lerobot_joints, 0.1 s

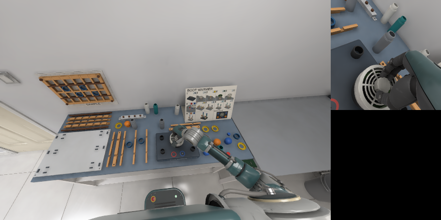R joints 5 40 -37 111 20 -54 24, 440 -118 138, 0 0 -100, 92 38 0, 24, tips 14 26 124, 23 64 125, 5 64 125, -10 44 56, -22 42 50. Torso joints 902. Base. Camera 129 -11 837, 62 -6 -78, -9 -100 0
{"j1.pos": 5.4, "j2.pos": 39.8, "j3.pos": -37.5, "j4.pos": 110.9, "j5.pos": 20.3, "j6.pos": -54.2, "j7.pos": 23.8, "grip.pos": 25, "thumb_x.pos": 14.4, "thumb_y.pos": 25.6, "thumb_z.pos": 124.0, "index_x.pos": 23.1, "index_y.pos": 64.2, "index_z.pos": 125.0, "middle_x.pos": 5.3, "middle_y.pos": 64.5, "middle_z.pos": 125.3, "ring_x.pos": -10.0, "ring_y.pos": 43.5, "ring_z.pos": 55.7, "little_x.pos": -22.0, "little_y.pos": 41.8, "little_z.pos": 50.4, "t1.pos": 902.3, "forward.pos": 0.0, "left.pos": 0.0, "turn_left.pos": 0.0}

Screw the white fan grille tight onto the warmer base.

{"j1.pos": -0.7, "j2.pos": 27.1, "j3.pos": -31.3, "j4.pos": 112.4, "j5.pos": -2.7, "j6.pos": -69.1, "j7.pos": 44.5, "grip.pos": 9, "thumb_x.pos": 18.0, "thumb_y.pos": 46.8, "thumb_z.pos": 117.9, "index_x.pos": 21.7, "index_y.pos": 53.7, "index_z.pos": 121.8, "middle_x.pos": 5.7, "middle_y.pos": 52.4, "middle_z.pos": 120.4, "ring_x.pos": -10.2, "ring_y.pos": 43.7, "ring_z.pos": 55.5, "little_x.pos": -21.6, "little_y.pos": 41.8, "little_z.pos": 50.3, "t1.pos": 902.3, "forward.pos": -0.2, "left.pos": 0.0, "turn_left.pos": 0.0}
